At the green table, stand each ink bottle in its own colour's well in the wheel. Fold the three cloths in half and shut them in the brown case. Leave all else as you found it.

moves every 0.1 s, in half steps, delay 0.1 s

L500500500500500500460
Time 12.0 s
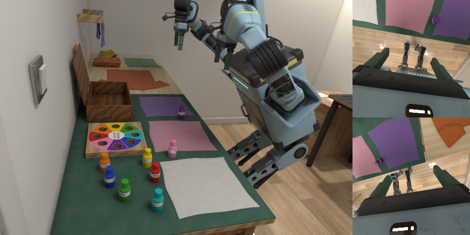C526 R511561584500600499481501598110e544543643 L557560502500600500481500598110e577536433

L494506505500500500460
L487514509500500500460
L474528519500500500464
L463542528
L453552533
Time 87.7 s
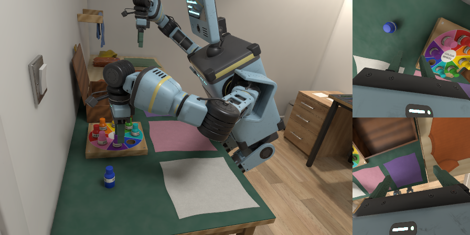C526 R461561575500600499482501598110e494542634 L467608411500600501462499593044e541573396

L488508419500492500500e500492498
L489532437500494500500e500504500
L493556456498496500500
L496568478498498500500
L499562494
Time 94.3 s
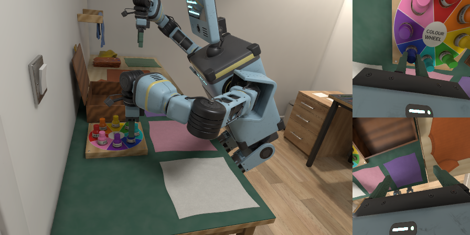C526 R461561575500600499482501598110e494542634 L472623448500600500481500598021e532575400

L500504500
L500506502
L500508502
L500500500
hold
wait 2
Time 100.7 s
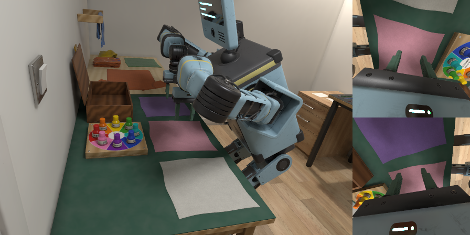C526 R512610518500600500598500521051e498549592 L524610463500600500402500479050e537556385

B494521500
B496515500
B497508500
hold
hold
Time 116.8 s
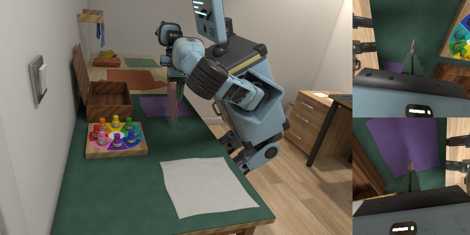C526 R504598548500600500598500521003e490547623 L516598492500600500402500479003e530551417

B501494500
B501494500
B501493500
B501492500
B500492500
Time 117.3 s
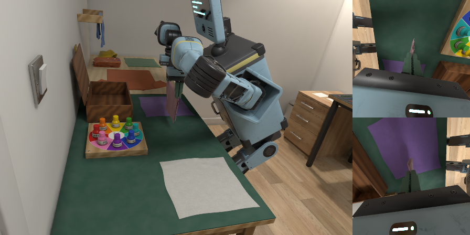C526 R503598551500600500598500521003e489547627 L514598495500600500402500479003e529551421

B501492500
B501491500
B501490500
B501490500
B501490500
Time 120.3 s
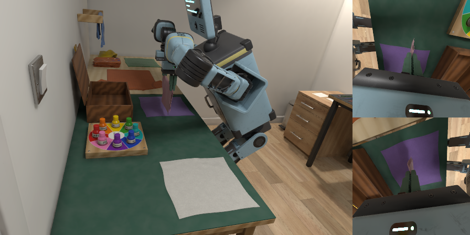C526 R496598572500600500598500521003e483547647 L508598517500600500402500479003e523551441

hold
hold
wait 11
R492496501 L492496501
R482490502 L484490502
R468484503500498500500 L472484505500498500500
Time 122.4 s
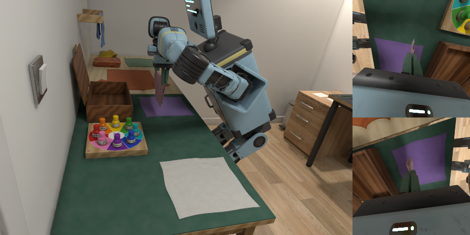C526 R482591573500600500597500523003e483549649 L495591518501600500403501477003e519549447

R446472506 L450472505
R446472506500498502500 L450472505500498502500e491484525
R444474504500498502500 L448474505498496502500
R442476500500498500500 L446476504
R439482496500498500500 L443482498500498500500
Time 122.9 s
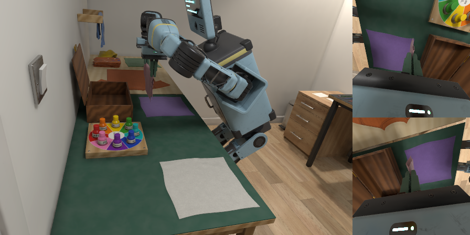C526 R467583574500600500597500525003e482548646 L481583519500600500403500475003e515546453

R439488494 L441488494
R441492490 L441492490
R440498486 L440496488
R440506486 L442506486
R444516486e491504471 L444516486
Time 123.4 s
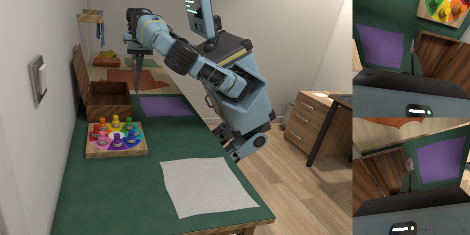C526 R450581572500600500597500526003e479549638 L465581517500600500403500474003e511548459

R457532488 L455532489
R469546491 L469546491
R483556496 L483556496
R494558499 L494558499e497524488
R500554500 L500554500e499520488
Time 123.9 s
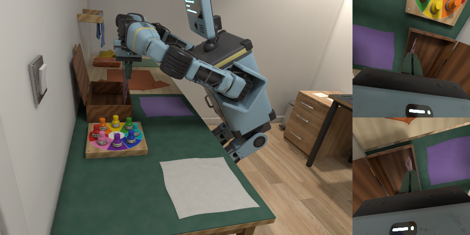C526 R441592569500600500597500526003e477554635 L456592514500600500403500474003e508554459

R502544500 L502546500e499516490
R500532500 L502532500e499516492
R500520500 L500518500e500508496
Le500506498
L500502502
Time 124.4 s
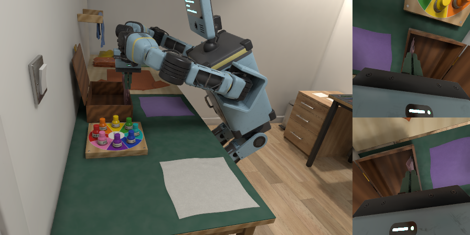C526 R441601569500600500597500526003e476558637 L456601514500600500403500474003e508557458

hold
hold
hold
hold
hold
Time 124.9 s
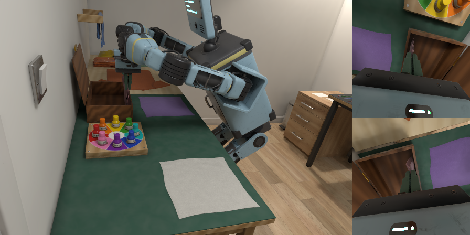C526 R441601569500600500597500526003e476558637 L456601514500600500403500474003e508558458

hold
hold
hold
hold
hold
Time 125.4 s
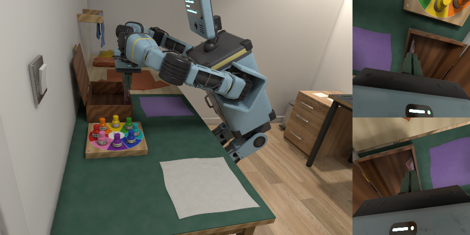C526 R441601569500600500597500526003e476558637 L456601514500600500403500474003e508558458

hold
hold
hold
hold
hold
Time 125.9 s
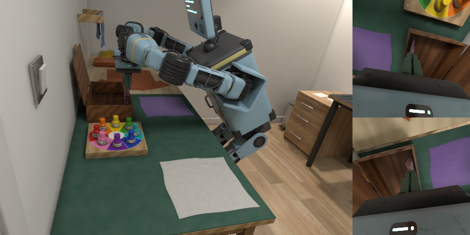C526 R441601569500600500597500526003e476558637 L456601514500600500403500474003e508558458

hold
hold
hold
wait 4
R496504500 L498504498
R492508499 L494508497
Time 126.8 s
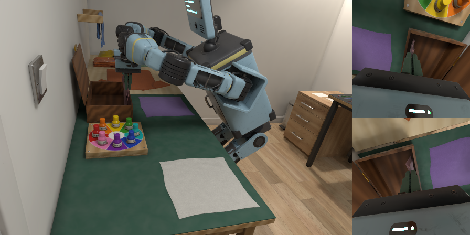C526 R441601569500600500597500526003e476558636 L456601514500600500403500474003e508558458

R490516497 L488514497500500502500
R485520495500500502500 L484518498
R481522496 L481522496498500502500
R479522494498498504500 L481524494498500502500
R479522494 L481524494500500502500
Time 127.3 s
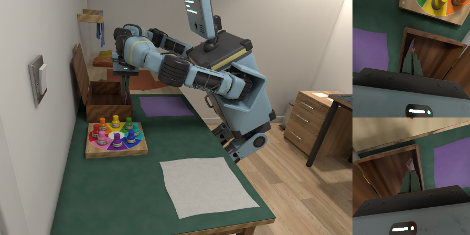C526 R437606568499600500597501526003e475561635 L452606513499600499403499474003e506560459

R479522494498500502500 L479522494500500504500
R479522494498500502500 L477522494
R479522496500500504500 L479522494498500502500
R479522496500500504500 L479522494498500504500
R479522494 L478520496
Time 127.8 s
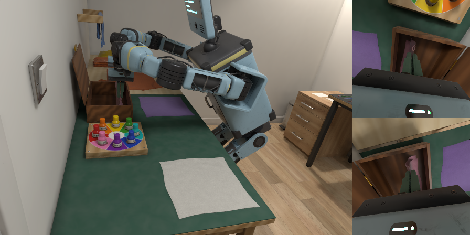C526 R432612567496600499596504526003e473564632 L446612512496600499404496474003e505564460

R477522494498500502500 L477522494500500502500
R477522494498500504500 L477522494498500504500
R477522494498500504500 L479522494
R479520494 L479520494500500504500
R479520494500500504500 L477520494500500504500
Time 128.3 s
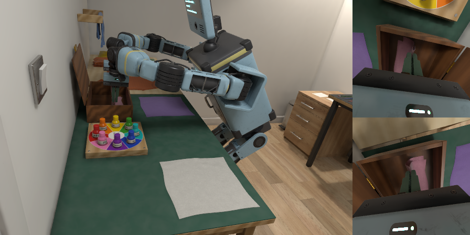C526 R426618565494600498596507526003e472568629 L441618510494600498404493474003e503567462

R477522494498500504500 L477522494498500504500
R477522494498500504500 L478522496
R477520494 L477520494498500504500
R477520494500500504500 L477520494
R477522494498500504500 L477522494500500504500
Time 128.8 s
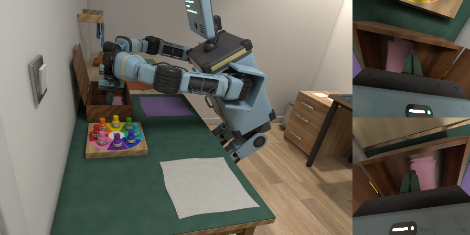C526 R419624563491600498596510526003e472571625 L434624508490599497404490474003e502570464

R477522494498500504500 L477520494498500504500
R477520494498500504500 L477520494498500504500
R477518492498500504500 L477520494498500504500
R477518492498500504500 L475520493498500504500
R479516494500500504500 L479516494500500504500
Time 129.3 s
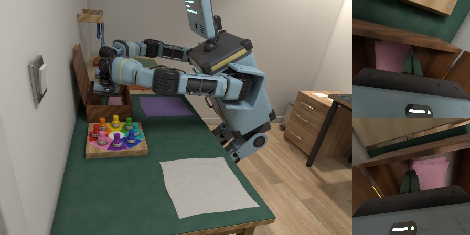C526 R413630561487599496596513526003e471574620 L428630507487599496404486474003e500574468

R481514496500500504500 L483512496500500504500
R488510497 L488508497
R492506499 L492506499
hold
hold
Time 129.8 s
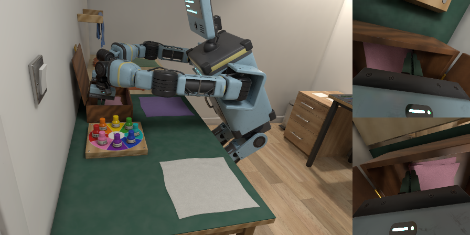C526 R409633561485599496595515526003e471576618 L424633506485599496405485474003e499575469

L500500500
R500500500
R500500500498500500526 L500500500500500500526
R498500500498500502500 L498500500
R496498498 L496498498498500502500
R492496499500500504500 L494496499498500504500
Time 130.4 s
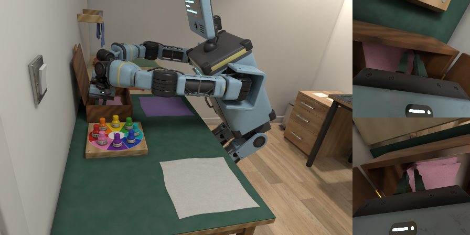C526 R409633560484599496595516526029e471576618 L424633506484599496405484474029e499575470

R492494497498500504500 L492494497498500504500
R494496499 L494496499500500504500
R496498500500500502500 L496498500
R498500498
L498500500
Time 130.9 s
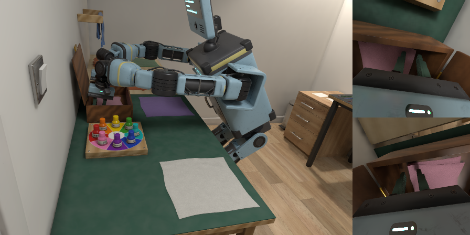C526 R407632560482598495595519526029e471576618 L422632505482598495405481474029e499575469

hold
hold
R502486500 L502488500
R502470502500500498500 L502470500
R504448502 L504446500500500498500
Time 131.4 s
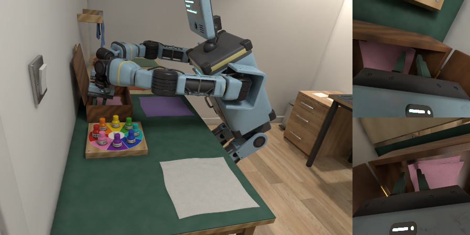C526 R408629560482598495595518526029e471574618 L422629505482598496405481474029e500573469

R506432501502500496500 L506430501500500496500
R508418503502500496500 L508418503501500494500
R517416504501500494500e506452495 L517418504501498494500e507450509
R539434512501500494500e508456523 L541434512501498494500e511454487
R564456518501500494500 L566454519501498494500
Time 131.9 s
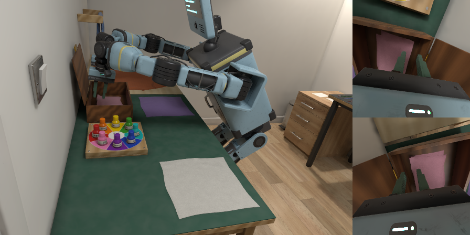C526 R413609561486599496596514526029e473563619 L428609507487599496405486474029e501562470

R577478524503498494500 L581478524501498494500
R583490526501498494500 L587492525501500494500
R585500525501498492500 L589500525503500492500
R587500527501500492500 L589500527503498492500
R587500527501500492500 L589500527501498492500
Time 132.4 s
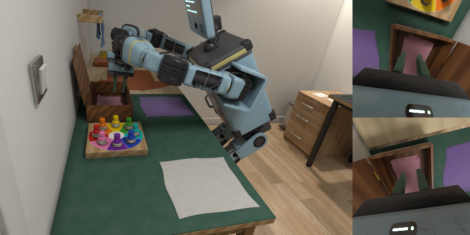C526 R435605569492600498596508527029e475560637 L451605514492600498404492473029e507559458

R587498525501498492500 L589500527501498494500
R585500525501498494500e517490545 L589500527503498494500
R587500525501498494500 L589500527503498492500
R587502527501498494500 L589502527501498494500
R587506527501500494500 L589506525501498494500e509490491
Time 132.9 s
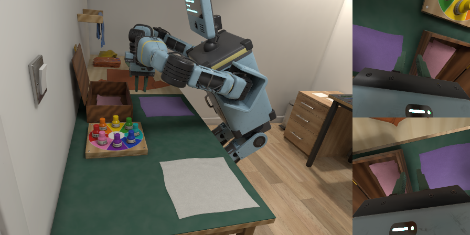C526 R459605576497600499596503529029e480559650 L475605522497600499404497471029e510557453

R585510525501500494500 L589510525e509486493
R587514523 L589514525502500496500
R587518523 L585518523
R583520524e517500528 L583520524
R574520520e514498523 L574520520
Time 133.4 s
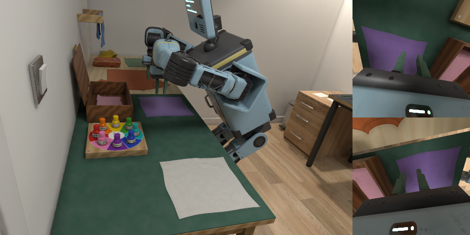C526 R482609583499600500596501529029e484559660 L499610529499600500404499471029e511555453

R562518518e512498517 L562516516
R543512512e507500511 L543512512
R525508507 L527508507
R512504503 L512504503
hold
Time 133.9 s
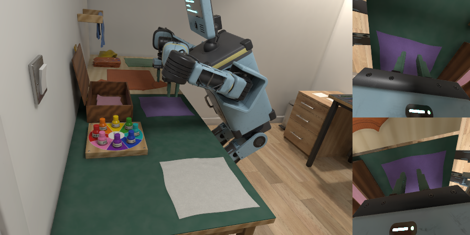C526 R493613586499600500596501529029e486559663 L509613532499600500404499471029e510555454

hold
hold
R500510500500500498522 L498510502500500500522
R500524500 L498522502
R500540500500500500500 L500540500
R500552500 L500554500
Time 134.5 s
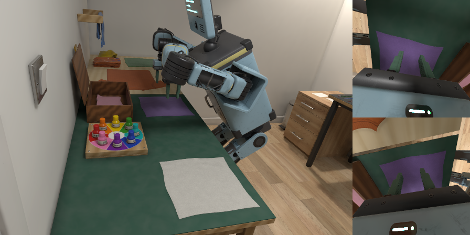C526 R493616586500600500596500529051e485562663 L509616532500600500404500471051e509558455

R500562500 L500562500
R498566500 L498564500e490530503
R500562500 L498560500
R500550502e496520498 L500550500e492516503
R500534500 L500534500e494520501
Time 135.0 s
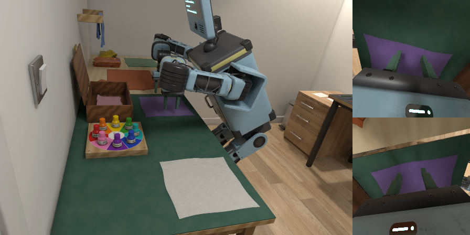C526 R492633586500600500596500529051e483571662 L509633532500600500404500471051e507565456

R500522500 L500522500
hold
R500500500 L498500500500500500500
hold
hold
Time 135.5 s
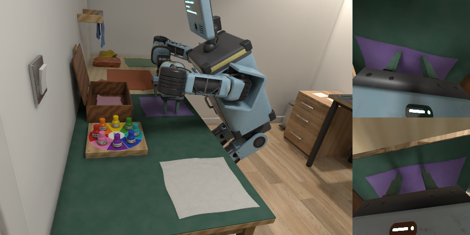C526 R492637586500600500596500529051e483573662 L509637532500600500404500471051e506568456

hold
R500502500 L500502500
R500504500 L500504500
R500506500 L500506500
R500506500 L500506500
R500506500 L500506500
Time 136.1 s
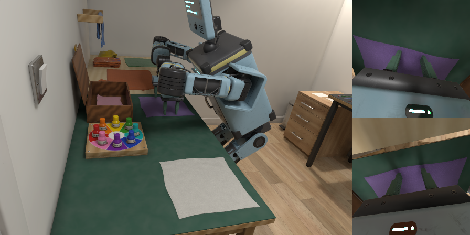C526 R492638586500600500596500529051e483574662 L509638532500600500404500471051e506569456

R500504500
R500506500 L500506500
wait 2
R500506500500500500497 L500506500500500498497
hold
L502504500500500500497
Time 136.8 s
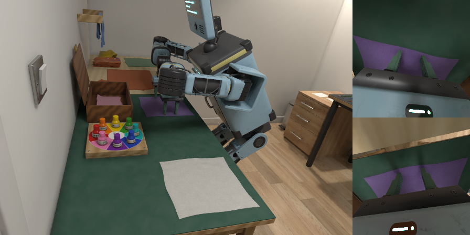C526 R493638586500600500596500529049e483574662 L508638532500600500404500470048e506569456

R500504500500500500497
L502504500500500498497
R500504500500500500497
L500506498500500500497
R498506500500500500497
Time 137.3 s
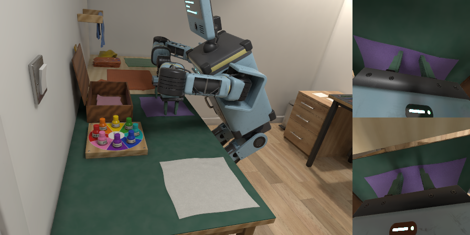C526 R493638586500600501596500529044e482574661 L508638532499600500405499470041e506569456

L502506500500500498497
R498506500500500500497
L500504498500500500497
R500504500498500500497
L502506500500500498497
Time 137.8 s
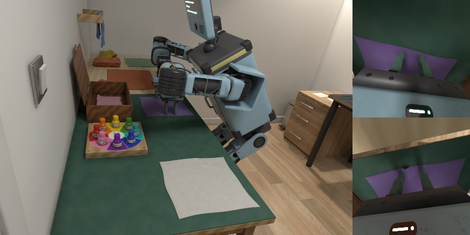C526 R492638586500600500596500529037e483574662 L509638532499600500405499470036e506569456

R500506500500500500497
L500506500500502500497
R498504500500500500497
L500504500500500498497
R498506500500500500497
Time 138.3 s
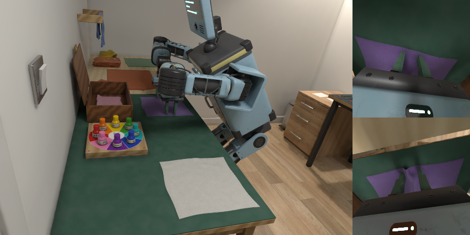C526 R493638586500600500596500530033e483574662 L509638532500600500404500470029e506569456

L500506498500500500497
R500506500500500500497
L502504500500500500497
R498504500500500500497
L500506498500500498497
